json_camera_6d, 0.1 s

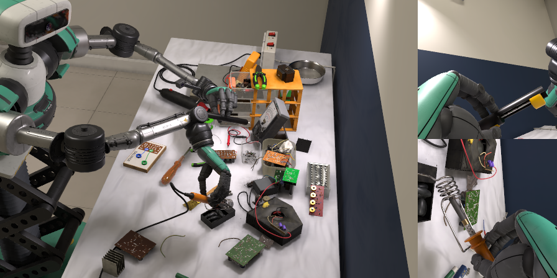R -4 161 1544, -32 93 -17, 95 32 -6, 10, tips 25 40 122, 20 68 127, 4 63 127, -12 55 122, -27 58 110. L 43 -72 1788, 13 83 -54, -50 53 69, 16, tips 15 -29 124, 24 -59 125, 6 -61 125, -10 -42 58, -22 -41 53. Base. Camera 1181, 4 -80 -59
{"right": {"position": [-0.004, 0.161, 1.544], "rotation": [0.006, 0.178, 0.984, 0.947, 0.315, -0.063], "gripper": 0.010, "thumb": [0.025, 0.040, 0.122], "index": [0.020, 0.068, 0.127], "middle": [0.004, 0.063, 0.127], "ring": [-0.012, 0.055, 0.122], "little": [-0.027, 0.058, 0.110]}, "left": {"position": [0.043, -0.072, 1.788], "rotation": [-0.856, -0.184, -0.484, -0.501, 0.528, 0.685], "gripper": 0.016, "thumb": [0.015, -0.029, 0.124], "index": [0.024, -0.059, 0.125], "middle": [0.006, -0.061, 0.125], "ring": [-0.010, -0.042, 0.058], "little": [-0.022, -0.041, 0.053]}, "base": [0.000, 0.000, 0.000]}

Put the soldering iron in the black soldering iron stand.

{"right": {"position": [-0.001, 0.161, 1.549], "rotation": [0.007, 0.179, 0.984, 0.947, 0.315, -0.064], "gripper": 0.000, "thumb": [0.023, 0.058, 0.114], "index": [0.020, 0.052, 0.123], "middle": [0.004, 0.062, 0.126], "ring": [-0.012, 0.056, 0.122], "little": [-0.027, 0.058, 0.110]}, "left": {"position": [0.043, -0.072, 1.788], "rotation": [-0.856, -0.184, -0.484, -0.501, 0.529, 0.685], "gripper": 0.001, "thumb": [0.016, -0.035, 0.123], "index": [0.024, -0.056, 0.124], "middle": [0.006, -0.059, 0.124], "ring": [-0.010, -0.042, 0.057], "little": [-0.022, -0.041, 0.053]}, "base": [0.000, 0.000, 0.000]}
